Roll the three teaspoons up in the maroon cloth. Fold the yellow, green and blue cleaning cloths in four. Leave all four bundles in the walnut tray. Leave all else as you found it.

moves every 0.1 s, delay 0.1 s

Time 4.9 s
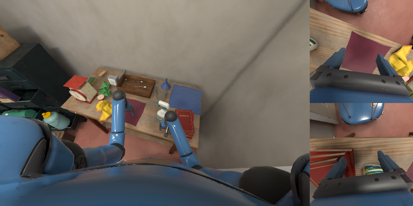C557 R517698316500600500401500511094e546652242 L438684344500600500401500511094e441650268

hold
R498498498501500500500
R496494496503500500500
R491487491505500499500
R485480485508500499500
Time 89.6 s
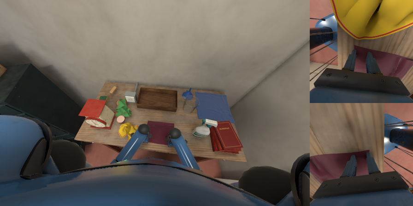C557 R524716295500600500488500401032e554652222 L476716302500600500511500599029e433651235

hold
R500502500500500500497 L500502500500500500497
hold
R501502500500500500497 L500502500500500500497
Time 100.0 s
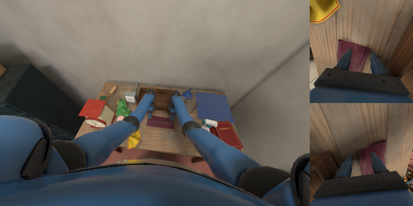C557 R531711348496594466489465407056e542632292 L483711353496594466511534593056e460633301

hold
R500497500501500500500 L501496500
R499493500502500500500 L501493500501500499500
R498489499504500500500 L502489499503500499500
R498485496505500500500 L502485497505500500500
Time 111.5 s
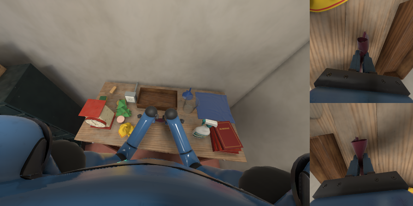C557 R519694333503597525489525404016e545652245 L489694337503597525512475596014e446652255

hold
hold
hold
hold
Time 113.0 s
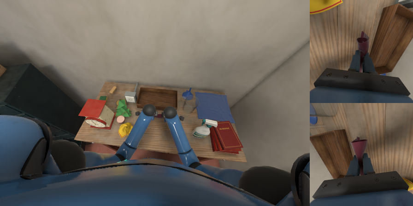C557 R517680339505592539490539408016e543652247 L487680343504592539511461591014e446652255

R495473519508500499497 L495473519508500499500
R495477524507500500500 L494478524507500499500
R495481529506500500497 L494481529506500499500
R495484531505500499500 L494484531505500500500
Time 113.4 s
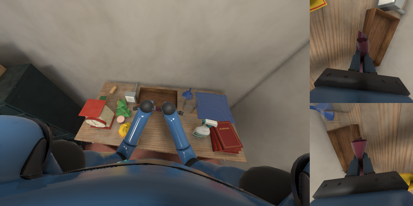C557 R514669349506587549490549414016e540650255 L485669352506587550510450586014e448652260

R495485531505501499500 L494485531505499500500
R495485531505501500500 L495485531505500499500
R495485531505500500497 L495485531505500499500
R495488532505500499497 L495488531505500500497
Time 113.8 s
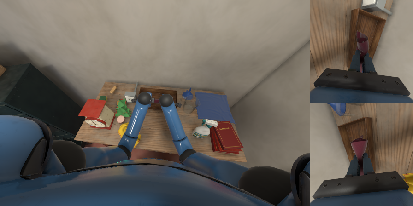C557 R512662363507583555490555417016e536647265 L482662366507583556509444582014e451650269

R495491532505500499497 L496491532504500500497
R496494533504500500500 L496494533504500500500
R497496534504500500497 L497496534504500499500
R497497534504500500497 L497498534503500499500
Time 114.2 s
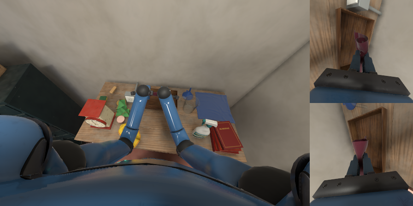C557 R510659378507580560491561421016e533642275 L480659381507579561509439578014e452646279

R497497532503500500497 L496498533503500500500
R498498524502500500500 L497498524
R499498514502500500497 L498499513501500500500
R500499505 L499499505501500500500
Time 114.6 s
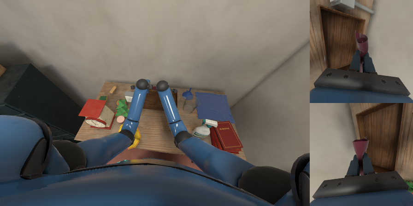C557 R509658389508577563491563423016e531638281 L479658393507577563508436577014e453644285

R500499500501500500497 L500499500
R500498498500500500497
R500499499500500500497
R500500500500500500497
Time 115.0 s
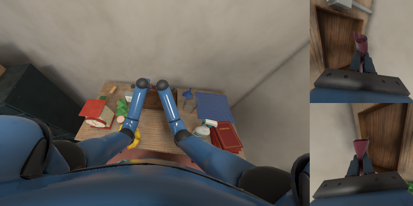C557 R509658391507577564491564424016e531637283 L479658395508576564508436576014e453643286

hold
R500502500 L500503500
R500508499500500500497e500509500 L500508499e500509500
R500515499e500518500 L500515499e500518500
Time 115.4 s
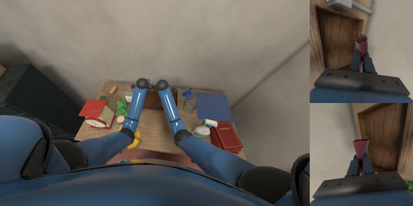C557 R509659391507577563491564424016e531638282 L479659395508577564508436576014e453644286

R500521500e500522500 L500521500e500522500
R500525501e500521499 L500525500e500522498
R500525500500500500497e500521498 L500525500e500521498
R500521499e500520499 L500521500e500520499
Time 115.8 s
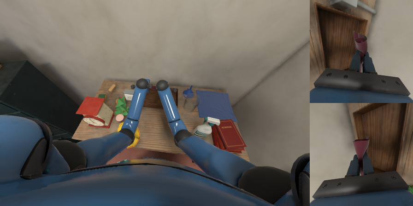C557 R509659391507577563491564423016e531638282 L479659395508577564508436576014e453643286

R500518499e500519500 L500518499e500520500
R500518499501500500497e500520500 L500518499e500520500
R500518500501500500497e500520500 L500519499e500520500
R500519500500500500497e500519501 L500519500e500520500
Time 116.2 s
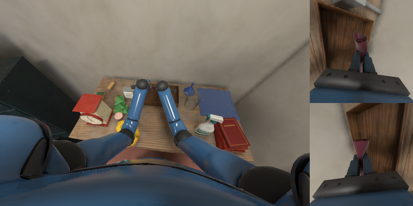C557 R509660391507577564491564424016e531639282 L479660395508576564508436576014e453645286

R500518500e500519501 L500518500e500520500
R500518500e500520501 L500518500e500520500
R500514500e499519501 L500515499e501520501
R500507499e499513502 L500508499e501513501
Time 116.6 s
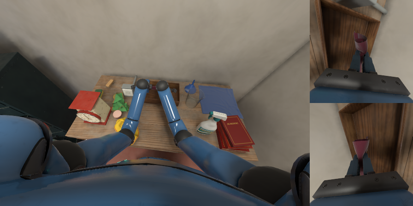C557 R509659391507577563491564424016e531639282 L479659394508577564508436576014e453644286

hold
R500499500500500500497 L500499500
hold
hold
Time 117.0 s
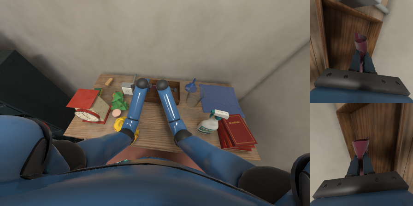C557 R509658391508577563491564424016e531637282 L479658395507577564508436576014e453643286

R500500499500500500497
hold
R500500500
R500500500500500500497
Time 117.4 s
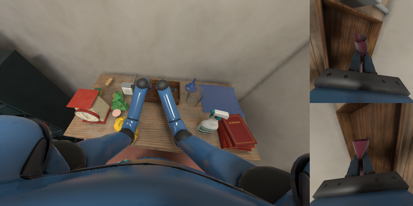C557 R509658391508577563491564423016e531637282 L479658395508577564508436576014e453643286

R500500500500500500497
hold
R500499500501500500497
R500499499501500500497
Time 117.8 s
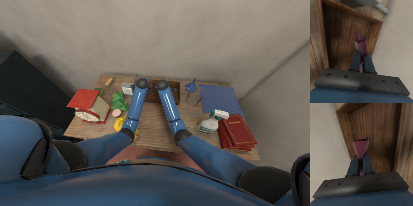C557 R509658391507577563492564423016e531637282 L479658395507577564508436576014e453643286

hold
hold
R500500500500500500497
hold
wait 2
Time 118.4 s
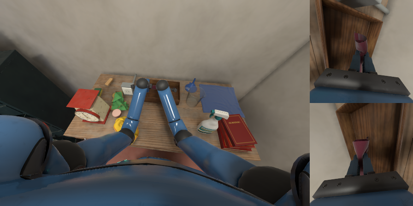C557 R509658391507577564492564424016e531638282 L479658395507577564508436576014e453643286

hold
hold
hold
hold
hold
hold
hold
hold
hold
hold
hold
hold
R500499500500500500497
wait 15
R500500499500501500497
hold
hold
R500499500500500500497
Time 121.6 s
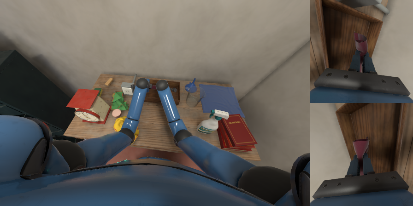C557 R509658391508577564491564424016e531637282 L479658395508577564508436576014e453643286

R500499500500500500497
R500499500500500500497
R500499500500500500497
R500499500500500500497
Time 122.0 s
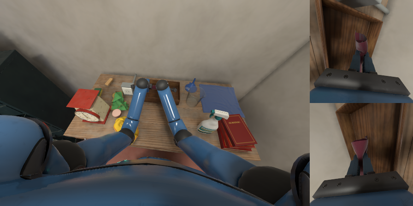C557 R509658391508577563491564424016e531637282 L479658395507577564508436576014e453643286

hold
R500500500 L500500499
R500502500 L500502499
R500505500 L500505500
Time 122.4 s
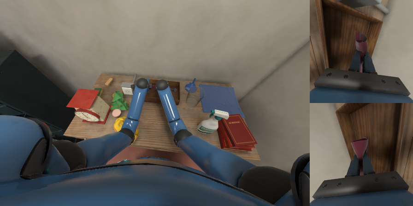C557 R509658391508577563491564423016e531637282 L479658394507576564508436576014e453643286

R501508500501500500500 L500509500
R500511500 L500511500
R500513500500500500497 L500513500
R500513500 L500513500
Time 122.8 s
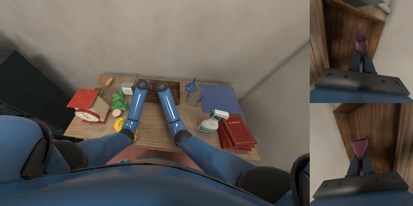C557 R509662391508577564491564424016e531638281 L479662395507577564508436576014e453644285

R500512500501500500497 L500512499
R501512500501500501497 L500512500
R501512501 L501512501
R501511503501501500500 L501511502501500501500
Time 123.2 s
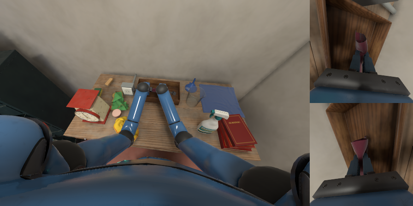C557 R509668391507576564491564424016e532639280 L479668395508576564508436576014e452644284

R501509506502501499500 L501510505502501500500
R500507508502500500500 L500508508502501500500
R501506510503500500500 L501507510502500500500
R502505511503500500500 L501506511503500500500
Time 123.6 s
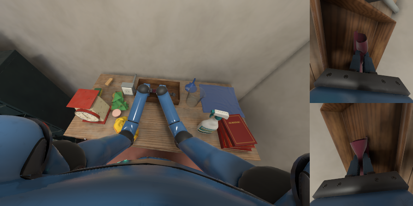C557 R509672394508575565491566425016e532638281 L479672397508575566509434575014e452644284

R502505511503500500500 L502505511503500500500
R501505512503500500500 L501505511503500500500
R501504512503500500500 L501504511503500500500
R502503512504500499500 L501503512503500499500
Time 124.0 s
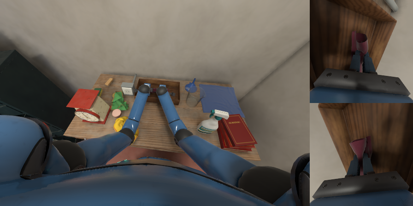C557 R510675400508572569491569428016e531636284 L480675403508572569509430571014e453643287

R502502513504500499500 L502503513503500499500
R502502513503500500497 L501503512503500500500
R501502513503500500500 L501503512503500500500
R501502511503501500500 L501502511502500500500
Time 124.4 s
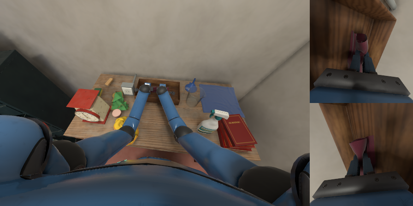C557 R510677406508569572492573432016e531634288 L481677409508568572508427568014e454641290

R501501508 L501501508502500500500
R501501504501500500497 L500501504
R500499502501500500497 L500500501
R500499500501500500497 L500499500
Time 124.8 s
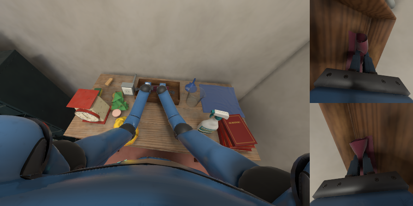C557 R511678409509567574492574434015e531632290 L481678412509567574508425566014e454640292

hold
R500499499500500500497
R500499500500500500497
hold
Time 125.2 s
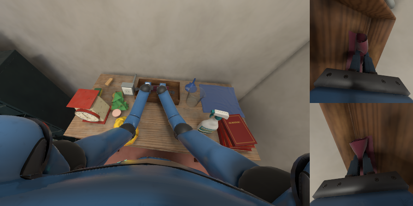C557 R511678409509567574492575434015e531632289 L481678412509567574508425566014e454640292

R500499500500500500497
R500499500500500500497
hold
hold
hold
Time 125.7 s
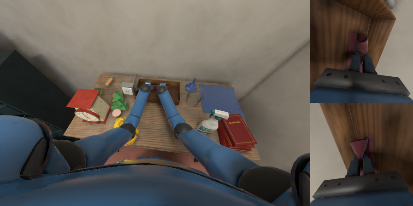C557 R511678409509567574492574434015e531632290 L481678412509567574508425566014e454640292

hold
hold
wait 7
R501499499500501500497
hold
